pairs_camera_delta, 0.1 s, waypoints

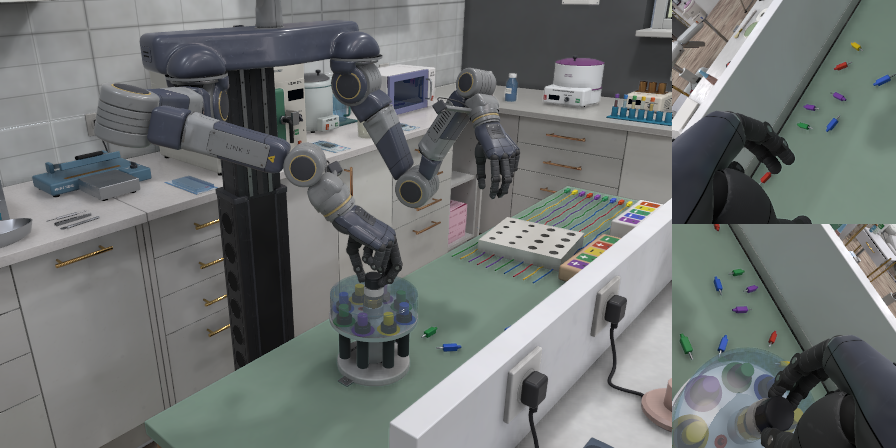R 67 93 1072, 2 93 38, 98 6 -19, 21, tips 15 27 124, 24 63 125, 5 63 125, -10 43 56, -22 42 51. L 337 -80 1322, 3 93 37, -28 -35 89, 46, tips 15 -16 125, 24 -77 126, 6 -77 126, -10 -40 66, -21 -39 60. Base. Camera 677, -2 -93 -38

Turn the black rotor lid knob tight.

R: position x=+0 y=+0 z=+1 rotation rx=+0.6 ry=+20.4 rz=+8.4 grip=-14 thumb thumb_x=+4 thumb_y=+39 thumb_z=-18 index index_x=-4 index_y=-20 index_z=-8 middle middle_x=+0 middle_y=-20 middle_z=-10 ring ring_x=+0 ring_y=+0 ring_z=+0 little little_x=+1 little_y=-1 little_z=+2 | L: position x=+0 y=+0 z=+0 rotation rx=+0.0 ry=+0.0 rz=-0.1 grip=+1 thumb thumb_x=+0 thumb_y=+0 thumb_z=+0 index index_x=+0 index_y=+1 index_z=+0 middle middle_x=+0 middle_y=+0 middle_z=+0 ring ring_x=+0 ring_y=+0 ring_z=-1 little little_x=+0 little_y=+0 little_z=+0 | base forward=+0 left=+0 turn_left=+0.0
